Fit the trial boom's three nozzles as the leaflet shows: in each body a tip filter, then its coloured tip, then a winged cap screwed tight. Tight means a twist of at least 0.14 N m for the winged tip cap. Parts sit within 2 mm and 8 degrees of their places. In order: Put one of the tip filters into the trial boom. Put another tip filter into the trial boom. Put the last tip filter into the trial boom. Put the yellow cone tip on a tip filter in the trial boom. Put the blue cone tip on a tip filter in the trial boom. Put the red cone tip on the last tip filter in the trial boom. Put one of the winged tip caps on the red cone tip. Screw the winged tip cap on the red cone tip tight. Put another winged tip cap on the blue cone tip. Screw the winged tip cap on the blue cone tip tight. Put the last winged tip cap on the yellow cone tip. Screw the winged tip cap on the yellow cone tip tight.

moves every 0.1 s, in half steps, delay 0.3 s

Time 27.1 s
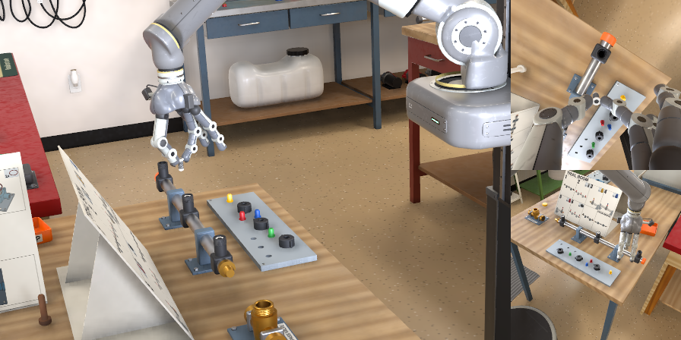C518 R443646729501600500572499570011t500483676i530605671m500518678r470605671e516529684

R479490528
R487494517
hold
R498500502
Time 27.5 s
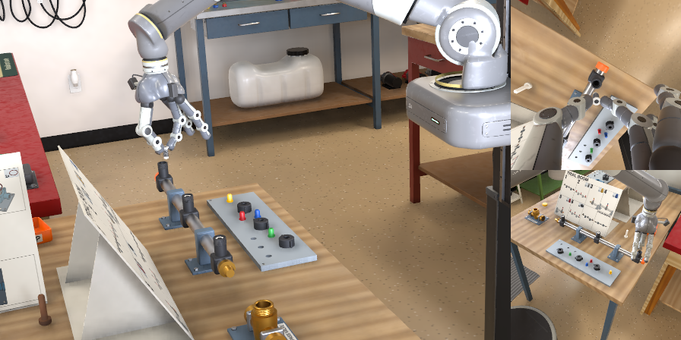C518 R436643739501600500572500570011t500483676i530605671m500518678r470605671e514538691

hold
hold
R498508502
R495516505
R495522505
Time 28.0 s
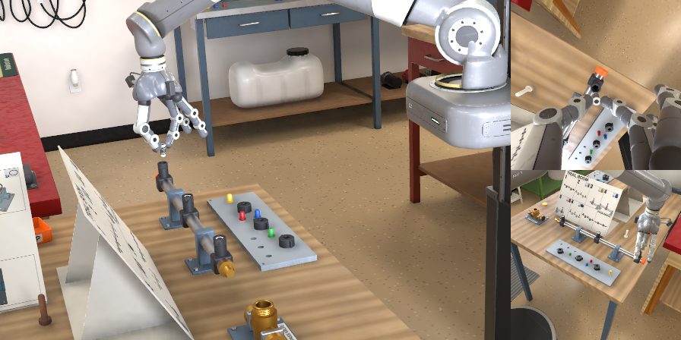C518 R435643740500600500572500570011t500483676i530605671m500518678r470605671e514539691

R496524503
R498522500
R500520500
R500518500
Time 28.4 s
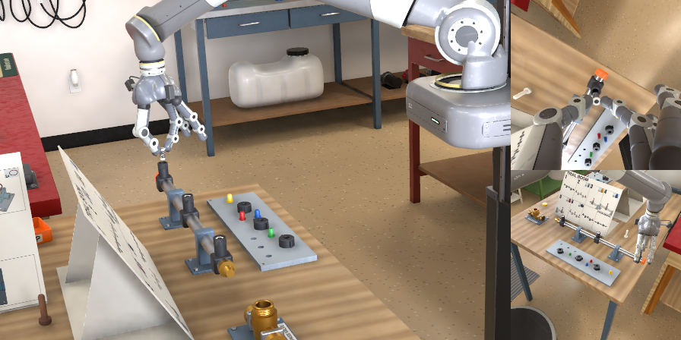C518 R434646741500600500572500570011t500483676i530605671m500518678r470605671e512543693

R500514500
R500510500
R500506500
hold
